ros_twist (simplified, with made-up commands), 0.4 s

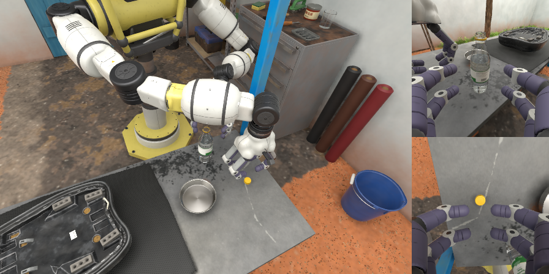R 933 -91 67, 0 -1 -100, -32 -95 1, 44, tips 29 -35 211, 29 34 210, -29 35 211, -29 -35 210. L 693 -92 121, 54 -78 -31, -82 -57 0, 110, tips 29 67 234, 29 -68 234, -29 -68 234, -29 67 234. Camera 1187 -604 868, -47 47 -75, 67 74 4

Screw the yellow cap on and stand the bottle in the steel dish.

right_twist: {linear: {x: 0.000, y: -0.001, z: -0.005}, angular: {x: 0.00, y: 0.00, z: 0.00}}
right_gripper: {position: 0.044}
right_thumb: {thumb_x: 0.000, thumb_y: 0.000, thumb_z: 0.000}
right_index: {index_x: 0.000, index_y: 0.000, index_z: 0.000}
right_middle: {middle_x: 0.000, middle_y: 0.000, middle_z: 0.000}
right_ring: {ring_x: 0.000, ring_y: 0.000, ring_z: 0.000}
left_twist: {linear: {x: 0.007, y: -0.010, z: -0.005}, angular: {x: 0.00, y: 0.00, z: 0.00}}
left_gripper: {position: 0.092}
left_thumb: {thumb_x: 0.000, thumb_y: -0.031, thumb_z: 0.000}
left_index: {index_x: 0.000, index_y: 0.031, index_z: 0.000}
left_middle: {middle_x: 0.000, middle_y: 0.031, middle_z: 0.000}
left_ring: {ring_x: 0.000, ring_y: -0.031, ring_z: 0.000}
